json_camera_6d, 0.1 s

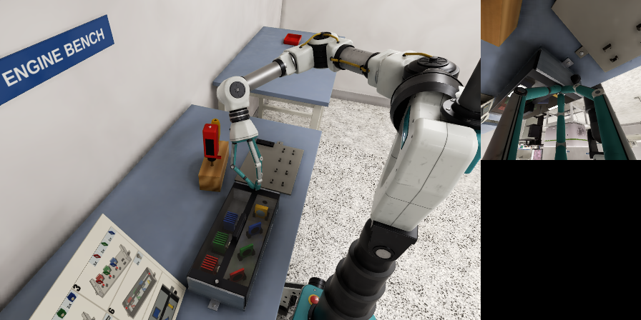R 45 78 922, 22 96 18, 97 -19 -17, 4, tips 0 -5 198, 3 4 198, -12 7 200. Base. Camera 741, 2 -75 -66
{"arm": {"position": [0.045, 0.078, 0.922], "rotation": [0.125, -0.211, 0.969, 0.967, -0.192, -0.167], "gripper": 0.004, "thumb": [0.000, -0.005, 0.198], "index": [0.003, 0.004, 0.198], "middle": [-0.012, 0.007, 0.200]}, "base": [0.000, 0.000, 0.000]}

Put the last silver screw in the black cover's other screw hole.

{"arm": {"position": [0.045, 0.076, 0.922], "rotation": [0.126, -0.217, 0.968, 0.967, -0.189, -0.169], "gripper": 0.009, "thumb": [0.000, -0.013, 0.199], "index": [0.011, 0.006, 0.199], "middle": [-0.011, 0.006, 0.199]}, "base": [0.000, 0.000, 0.000]}
